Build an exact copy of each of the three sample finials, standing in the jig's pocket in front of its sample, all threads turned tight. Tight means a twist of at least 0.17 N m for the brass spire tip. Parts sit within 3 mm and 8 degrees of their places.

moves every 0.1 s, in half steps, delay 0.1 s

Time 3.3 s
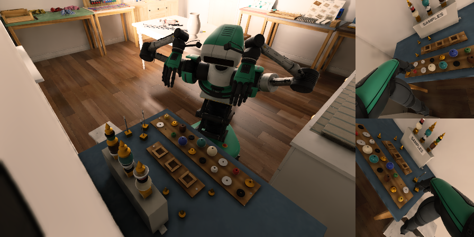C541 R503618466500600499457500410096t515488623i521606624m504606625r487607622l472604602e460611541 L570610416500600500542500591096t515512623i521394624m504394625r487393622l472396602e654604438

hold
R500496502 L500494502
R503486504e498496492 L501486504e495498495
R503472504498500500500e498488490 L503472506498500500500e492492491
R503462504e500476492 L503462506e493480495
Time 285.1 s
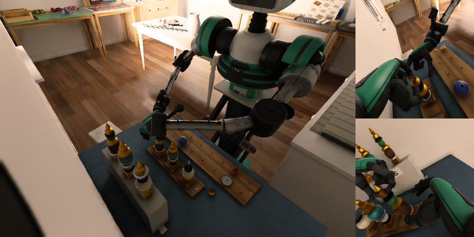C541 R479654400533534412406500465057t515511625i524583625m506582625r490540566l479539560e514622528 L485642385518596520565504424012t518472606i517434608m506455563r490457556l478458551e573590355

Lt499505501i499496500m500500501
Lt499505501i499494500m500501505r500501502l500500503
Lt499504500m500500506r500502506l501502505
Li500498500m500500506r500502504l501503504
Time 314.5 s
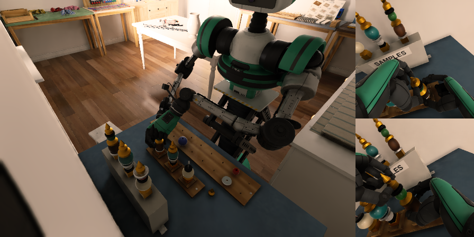C541 R483658389533535412406500465033t516520624i524568625m506569625r490543556l478542551e517630519 L486642386483597519581503559010t518471606i518437607m507457570r491460562l479460556e588605351

L498502500502610502500t500488495m500500497l500499498
L498502500502604502500i502513494m500500497r500500497l501499498
L496502501502598502500m500500497l500499498
L496502501503596504500m500500497r500499497l500499498
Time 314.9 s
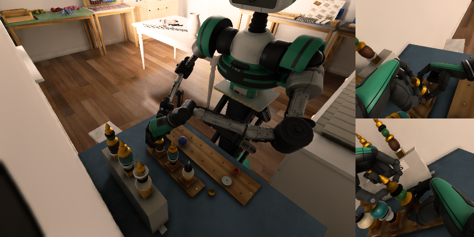C541 R483658389533535412406500465033t515520624i524568625m506569625r490543556l478542551e517630519 L486642386500597526599502490009t518471606i518436608m506457567r491460559l479459554e590600347

L494502501502596502500
L496502503502596502500t500491496i502510495l500500499
L497500507502580502500t500497499i501504499m500500501r500500501
L499500506500558502500t500501500i500499500r500501501l500500501
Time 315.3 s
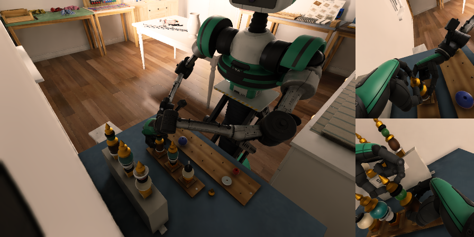C541 R483658389533535412406500465033t515520624i524568625m506569625r490543556l478542551e517630519 L486642386515596522575503434009t518471606i518436608m506457565r491459557l478459552e577598355

L501498504500530500500t500502500
L500498502500508500500t500503500i500498499
L502498498500484500500t500503501i500498500
L502498498500462500500t499506501i499494499m500500502r500500502l500501501e538506466
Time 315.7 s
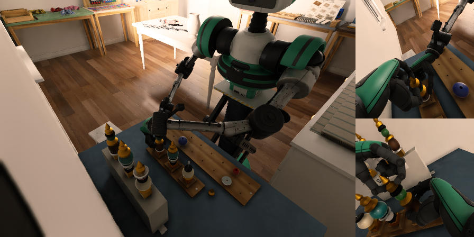C541 R483658389533535412406500465033t516520624i524568625m506569625r490543556l478542551e517630519 L486642387517596520568504427014t518474607i517434608m506457566r491460558l478459553e575598357

L504500497500436498500t499505500i499494500m500500505r500500503l500500502
L504500497500416498500t499503499m500500506r500500503l500500502
L506500499500406500500i500499500m500500505r500501503l501502503
L504498501500406502500m500500504r500500502l501502503e555508471
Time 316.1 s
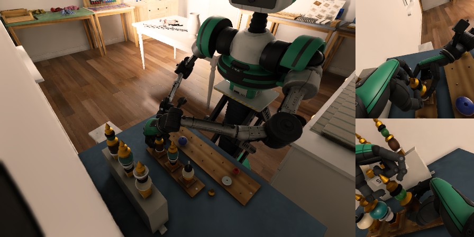C541 R483658389533535412406500465033t516520624i524568625m506569625r490543556l478542551e517630519 L486642386505597525596502471021t517478606i517428608m506457572r491460562l478460556e587598347

L505498503500408500500r500500502
L502500502502406500500r499500502l500500502
L502500502500400500500l500500502
L502500502500392498500r500500502
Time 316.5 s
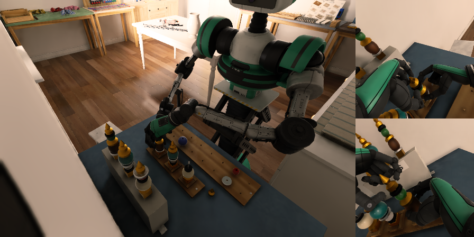C541 R483658389533535412406500465033t516520624i524568625m506569625r490543556l478542551e517630519 L486642386488596524594503535021t517478606i517428608m506457574r490461564l479461559e592602347

L500498502500382498500r500499501
L500500500500384498500r500499501
L500498502498408498500e435516562
L502500502498440498500
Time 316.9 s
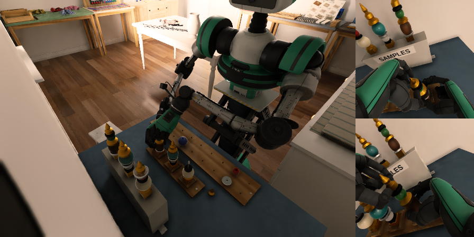C541 R483658389533535412406500465033t516520624i524568625m506569625r490543556l478542551e517630519 L486641386474596510546503589021t517478606i517429608m506457574r490460566l479461559e581608358

L502500500498470498500
hold
hold
hold
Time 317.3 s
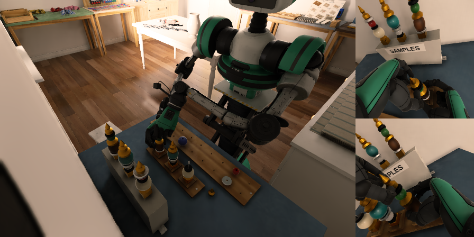C541 R483658389533535412406500465033t516520624i524568625m506569625r490543556l478542551e517630519 L486642386473596506534504594021t517478606i517429608m506457574r490460566l479461559e578608361

L500502500t500499500i500501500
Lt500495500i500505500
Rt501530491i497486496m500486494 L500502500
L500500500500502498500i500505500
Li501505500
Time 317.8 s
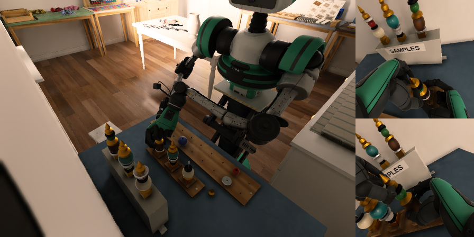C541 R483658389533535412406500465033t515520624i523569625m506569625r490543556l478542551e517630519 L486642386474596506534504594014t517474606i517433608m506457574r490460566l479461559e577608361

L500500500500504500500t501498500i501505500
L500500500500518500500i501505500
L500500500500538500500t500500499i500502499
L500500498500574500500t500495498i501506497m500500498r500499498l500500498e552484445
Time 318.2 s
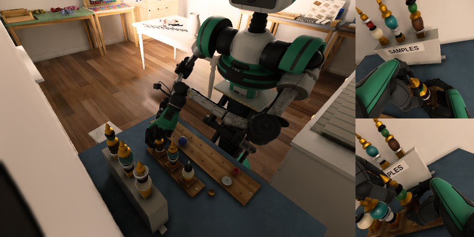C541 R483658389533535412406500465033t515520624i523569625m506569625r490543556l478542551e517630519 L486642386475597507542504591011t518473607i518437608m506457574r490460566l479461559e580608358

L500500498502606502500t500490496i502509495m500500497r500500497
L500500498502618502500t500489496i502510495m500500497l501500497
L500500500502616502500t501488495i502512494m500500497r500500497e544462455
L498500500502606502500m500500497r500500497l501499497
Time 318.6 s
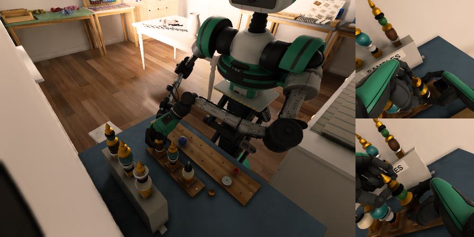C541 R483658389533535412406500465033t515520624i523569625m506569625r490543556l478542551e517630519 L486642386487597522590503543009t518471606i518437607m506457571r490460563l479461557e591602347

L496500501502598502500m500500497
L494500501502592502500m500500497r500500497l500500498e476478503
L494500501502592502500m500500497l500500498
L494500503500596502500
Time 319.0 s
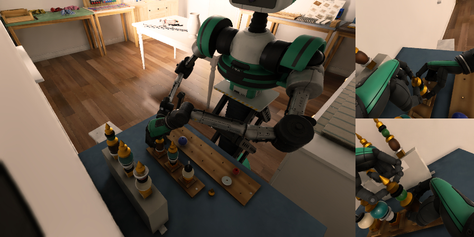C541 R483658389533534412406500465033t514520624i523568625m506568625r490543556l478542551e517630519 L486642386504597526597502477009t518471606i518437608m507457567r490460560l479460554e587597347

L497500505503592504500t500493497i502508497
L499500506503574504500t500499500i500502500m500500501r500500501l500500501
L499498504500548502500t500501500i500499500m500500502
L500498502498524500500t500502500i500499499
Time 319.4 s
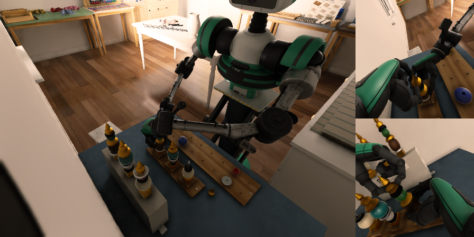C541 R484658389533534412406500465033t514520624i523568625m507568625r490543556l478542551e517630519 L486642387516596521570504429009t518471607i518436608m507457566r490460559l479460554e574596356

L500498500498502500500t500503500i500498499
L502498498500478500500t500503500i500498500
L502498498500454500500t499507500i499493500m500500502r500500502l500500502e548506462
L503500495500430500500i499494500m500500504l501501502
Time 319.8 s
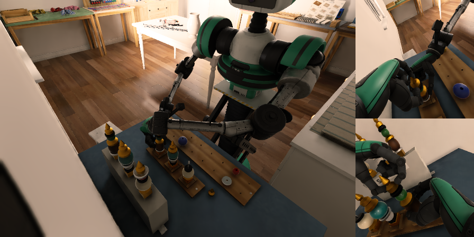C541 R483658389533534412406500465033t515520624i523568625m506568625r490543556l478542551e517630519 L486642387516596521572503431014t518474607i518434608m506457568r490460560l479460554e578597353

L504500497500414500500t499503500m500500505l501501503
L506500499500408500500m500500504r500500502
L505498503500410500500r500500502l500500502e550526482
L503498504502410500500r500500502l500500502e533562512
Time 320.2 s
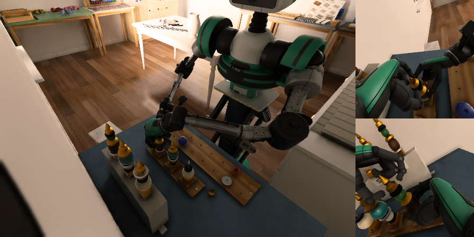C541 R483658389533535412406500465033t515520624i523568625m506568625r490543556l478542551e517630519 L486642386501597526598503482021t517479607i517428608m506457573r491460563l479461557e590598346

L502502502502402498500t500499500m500500501r500500502e514572530
L502500500500394498500
L502500500500386498500r500500502l500500501
L500502502500378498500
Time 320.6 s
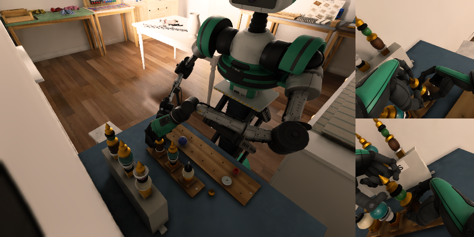C541 R483658389533535412406500465033t515520624i523568625m506568625r490543556l478542551e517630519 L486642387485596522588503548020t517478607i517428608m506457574r491460565l479461559e590610352

L500502502498388498500t500495500i501505500e429516565
L500502502498418498500
L500502500498452498500i500505500
Li500505500
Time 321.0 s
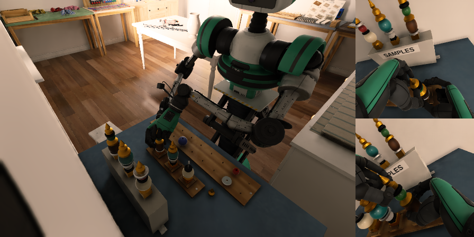C541 R483658389533534412406500465033t515520624i523568625m506568625r490543556l478542551e517630519 L485642386473596508539503592014t517474607i517433608m506457574r491460566l479461560e579612363

Lt500499500i500505500
Lt500498500i500505500
Ri499487497 L502500500500510498500t500499499i500502499
L500500500500526498500t500494497i501506497m500500497r500500498l500499498
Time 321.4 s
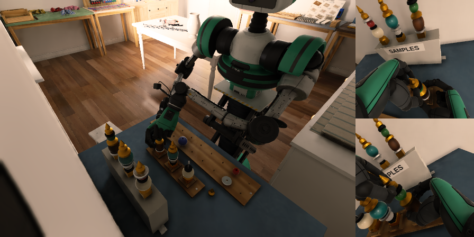C541 R483658389533535412406500465033t515520624i523568625m506568625r490543556l478542551e517630519 L486642386474596506535503594011t517473607i518436608m507457574r491460566l479461560e579612363

L500502498500556500500t501490495i502510494r500500497l501500497e538488454
L500502498500592500500t501489495m500500497l501500497
L500500498500614500500t501488495i502513494m500500497r500500497l501499497
L500500498502618502500m500500497r500500497l501500497e552464445
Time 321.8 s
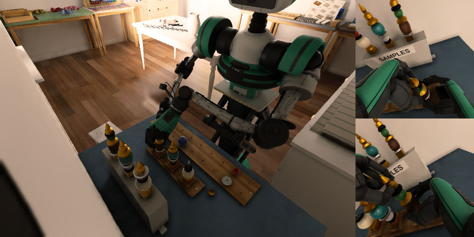C541 R483658389533535412406500465033t515520624i523568625m506568625r490543556l478542551e517630519 L486642386481597516573503568010t518471606i518436607m507457571r491460563l479461557e588609352

L498500498502612502500m500500497l500500498
L496500501502604502500m500500497r499500497l500500498
L496500501503596504500
L496500501503596504500m500500497r500499497l500499498
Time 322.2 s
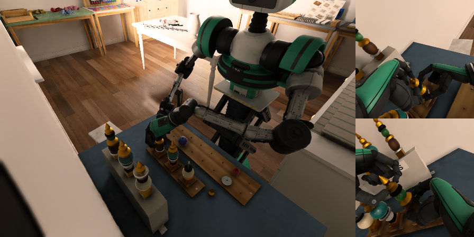C541 R483658389533535412406500465033t515520624i523568625m506568625r490543556l478542551e517630519 L486642387498597525600502499010t518471606i518436608m507457567r490460560l479460554e590602347

L496500501502598502500
L494500503502598502500t500491496i502510495
L497500505502580502500t500497499i501504499m500500501r500500501
L499500504500558502500t500501500i500499500r499501501l500501501
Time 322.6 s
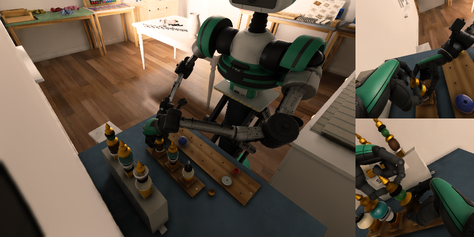C541 R483658389533535412406500465033t515520624i523568625m506568625r490543556l478542551e517630519 L486642387514596523578503438010t519471606i518436608m507457565r491459558l479460552e577599355

L500498502500532502500t500502500
L500496500500510500500t499503500i499498499m500500501
L500496498500484500500t499503500i499498500
L502498498498462500500t499506501i499494500m500500502r500500501l500500501
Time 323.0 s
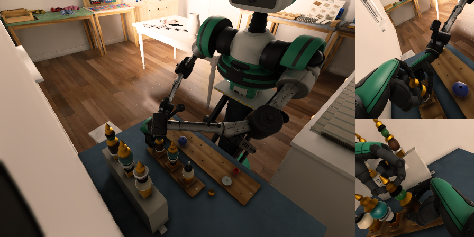C541 R483658389533535412406500465033t515520624i523568625m506568625r490543556l478542551e517630519 L486642387518596520566504425013t519474607i517434608m507457566r490460559l478461553e574598357

L504502497498434498500t499505500m500500504r500499503l500500502
L504500497500412498500t499502500m500500506r500500504e578510448
L506500499502402500500r500500502l500500503e573510457
L506498501500404502500m500500504r500500502l500500503
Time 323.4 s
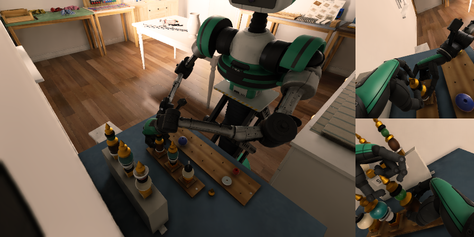C541 R483658389533535412406500465033t515520624i523568625m506568625r490543556l478542551e517630519 L486642386507597525593503464021t517478607i517429608m507457571r490460562l478461555e588601348

L505500503500406500500r500500502
L503500504500400498500l501500502
L500500502502394500500r500500502l501500502
L500498502500386500500r500500502
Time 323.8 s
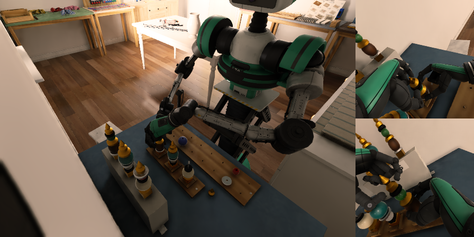C541 R483658389533535412406500465033t515520624i523568625m506568625r490543556l478542551e517630519 L486642387489597524595503531020t517478607i517429608m507457574r490460564l478461558e592605349

L500498500500378498500
L500498502498388498500
L500500502498418498500
L502502502498452498500
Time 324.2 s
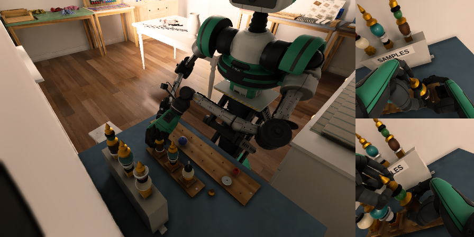C541 R483658389533534412406500465033t515520624i523568625m506568625r490543556l478542551e517630519 L485641386474596510547503588020t517478607i517429608m507457574r490460566l479461559e581611361

L502502500499478496500
hold
hold
hold
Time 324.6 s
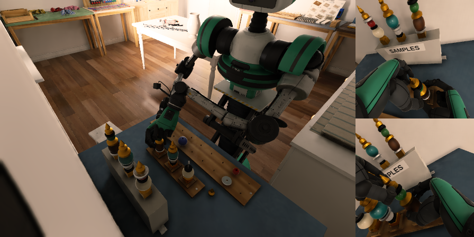C541 R483658389533535412406500465033t515520624i523568625m506568625r490543556l478542551e517630519 L486642386474596506534503594020t517478607i517429608m507457574r490460566l479461559e578611363

L500502500t500495500i501505500
hold
Li501505500
Li500505500
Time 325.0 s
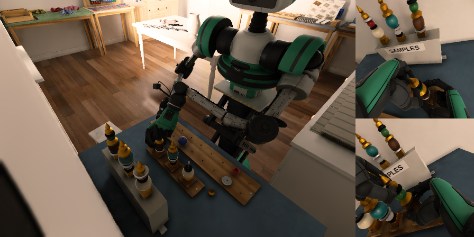C541 R483658389533535412406500465033t515520624i523568625m506568625r490543556l478542551e517630519 L486642386475597506534503594013t517473607i518433608m507457574r490460566l479461559e578611363

Lt500499500i500505500
Rm499487496 L500500500500504500500t500498500i500501500
L500500500500518500500t500499499i500502499r500499500
L500502500500540500500t500495497i501507496m500500498r500499498l500500498e528492464
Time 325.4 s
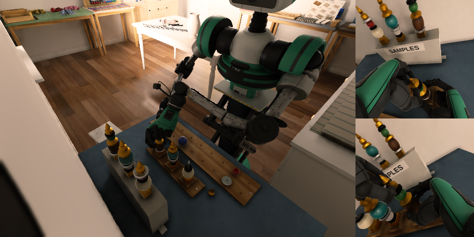C541 R483658389533534412406500465033t515520624i523569625m506569625r490543556l478542551e517630519 L486642386475597507539503592011t517472607i517435608m507457574r490460566l479461559e579611362

L500502498500576502500t501491495i502512494m500500497r500500497
L499500496500606502500t501490495m500500497r500500497l501500497
L500500498500616502500t501488495i503513494m500500497r500500497e563466437
L498500500502614502500m500500497r500500497l501499498
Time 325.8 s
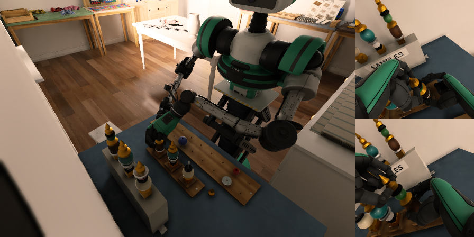C541 R483658389533535412406500465033t515520624i523569625m506569625r490543556l478542551e517630519 L486642386484597520586503552010t518472606i518436607m507457571r490460562l479461557e590607351

L498500500502608502500i502513494m500500497r500500497l501499498
L496500499502600502500t500489495m500500497r500500497l500500498
L496500499502596502500m500500497l500500498
L494500501502598502500m500500497r500499497l500500498
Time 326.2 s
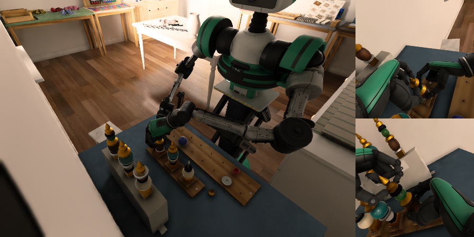C541 R483658389533535412406500465033t515520624i523569625m506569625r490543556l478542551e517630519 L486642386502597526599502484010t518471606i518436608m507457567r490460559l479460554e589601347

L494500503502600502500
L497500505502590502500t500494498i502507497r500500499
L499500504502570502500t500501500i500501500m500500502r500501501l500500501
L499498504500544502500i500499500m500500502
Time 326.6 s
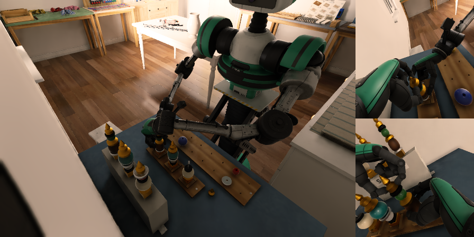C541 R483658389533535412406500465033t515520624i523569625m506569625r490543556l478542551e517630519 L486642387516596521572503430010t518471606i518436608m507457565r490460558l479460553e576598356

L500496502500520502500t500502500i500498500r500500501
L500496500500496500500t500502500i500497499
L502498498500474500500t500503500i500497499
L502500498500450500500t499506500i499494499m500500503r500500502l500500502
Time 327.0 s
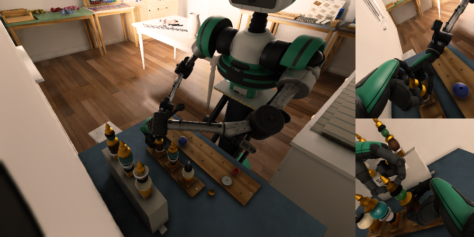C541 R483658389533535412406500465033t515520624i523569626m506569625r490543556l478542551e517630519 L486642387516596521571503429014t519474607i518433607m507457567r490460559l478460554e575598356

L503500495500426500500t498504500i499496500m500500505r500500504l500500503
L504498497500410500500m500500505r500501504l500500503
L506500501500404500500t499500500m500500504r500500502l500500503
Ri499486495 L505500503500404500500r500500502
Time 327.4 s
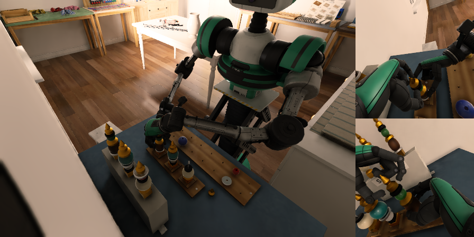C541 R483658389533535412406500465033t515521624i523569626m506569625r490543556l478542551e517630519 L486642386502597526598503479020t517478607i517429607m507457572r491461563l478460557e589601348

L505500503502404498500r500500502
L502500502502398498500m500499501l501500501
L502500500500390498500r500499502l501501502
L500500500498382500500
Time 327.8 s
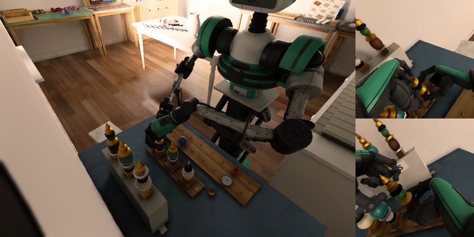C541 R483658389533535412406500465033t515520624i524569625m506569625r490543556l478542551e517630519 L486642386485596522588503547020t517478607i517429607m507456574r491460565l479460559e591605349

L500500502498380498500t500498500i500502500
L500502502498400498500t501495500i501505500
L500502502498430498500
L500502500498464498500i500505500
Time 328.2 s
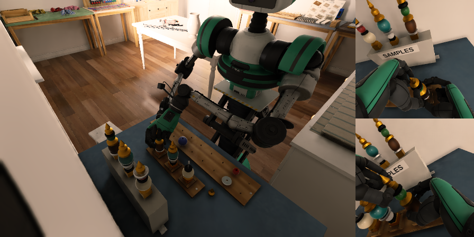C541 R483658389533535412406500465033t515520624i524569625m506569625r490543556l478542551e517630519 L486642386473596508540504592015t517474607i517433607m507456574r491460566l479461560e580611361

L502502500499486496500t500498500i500505500
Lt500498500
L500502500500502498500t500499500i500499500
L500502500500516500500t500498498i501503498m500500499r499500499l500500499e511494484
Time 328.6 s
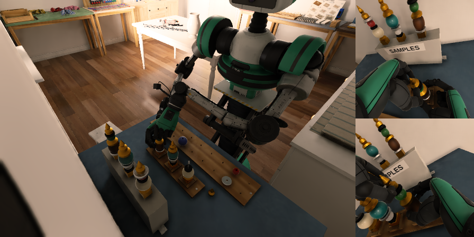C541 R483658389533535412406500465033t515520624i524569625m506569625r490543556l478542551e517630519 L486642386474596506535504594012t518473607i518436608m507456574r491460566l479461560e578611362

L500502500500536500500t500493497i501508496m500500497r499500497l500500497
L500500498500572500500t500490495i502512494
L500500498500604500500i502511495m500500497r500500497l501500497e567476434
L499500496500618502500t500488495i502513495m500500497r500500497l501499497
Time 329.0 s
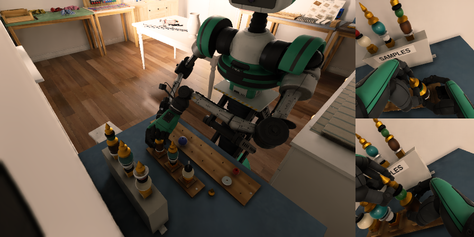C541 R483658389533535412406500465033t515520624i524568625m506569625r490543556l478542551e517630519 L486642386480597516572503569010t518472606i518436607m507456571r490460563l479461557e587608353

L500500498502616502500m500500497
L498500498502608502500m500500497r500500497l500500498
L496500501502600502500m500500497r500499497l500500498
L494500501502596502500
